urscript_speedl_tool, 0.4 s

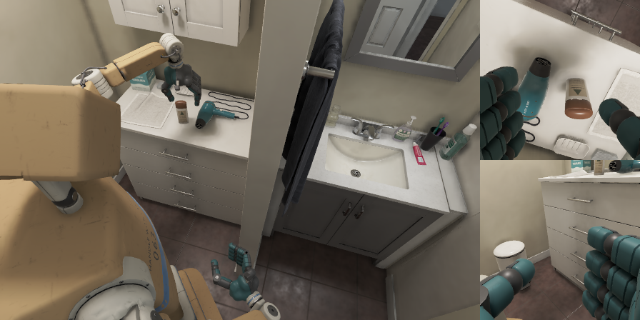R -12 1116 385, -59 11 80, 81 9 58, 59, tips 0 -44 180, 43 41 184, 14 41 184, -14 41 184, -43 41 184. L -226 811 1037, 5 99 12, -99 6 -11, 92, tips 0 60 180, 43 -57 184, 14 -57 184, -14 -57 184, -43 -57 184. Camera 1916, 4 78 63, 100 -5 0

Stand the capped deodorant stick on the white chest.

halt
